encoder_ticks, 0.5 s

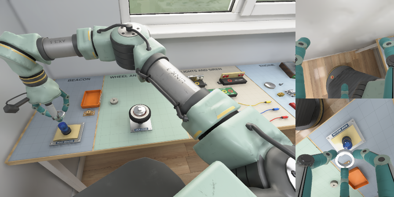R joints 102 2 -98 69 -109 102 -146, 546 56 134, 3 3 -100, 100 2 3, 37, tips 0 -26 146, 23 14 146, -23 13 146. L joints 153 0 20 133 -6 124 145, 45 386 410, 52 35 -78, 85 -17 49, 142, tips 0 82 147, 71 -41 147, -71 -41 147. Torso joints 246. Base. Head -33 44. Camera 94 -43 524, 61 -39 -69, -54 -84 0
3203,2066,937,2838,804,3213,383,37,0,-26,146,23,14,146,-23,13,146,3786,2050,2271,3559,1983,3462,3698,142,0,82,147,71,-41,147,-71,-41,147,246,0,0,2048,1673,2544

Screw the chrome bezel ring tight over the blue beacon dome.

3165,2012,901,2752,807,3202,307,22,0,-21,144,16,10,143,-15,9,143,3787,2050,2271,3558,1983,3462,3698,142,0,82,147,71,-41,147,-71,-41,147,246,0,0,2048,1674,2544
